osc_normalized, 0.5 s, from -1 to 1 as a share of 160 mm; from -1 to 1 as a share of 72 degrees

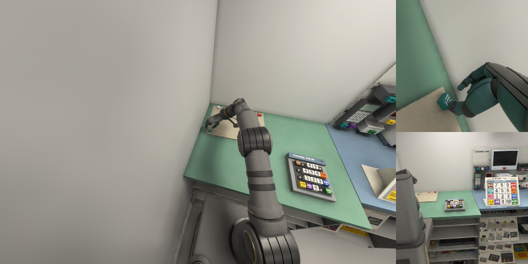R 545 246 48, 13 24 -96, -40 90 17, 15, tips 13 20 104, 13 59 106, 5 37 62. Base. Camera 14 179 638, 62 16 -77, 26 -97 0

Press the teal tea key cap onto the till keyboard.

[0.014, -0.013, -0.139, 0.001, 0.000, -0.016, 0.51, -0.005, -0.018, 0.006, -0.008, 0.021, 0.000, 0.000, 0.000, 0.000, 0.000, 0.000, 0.000]
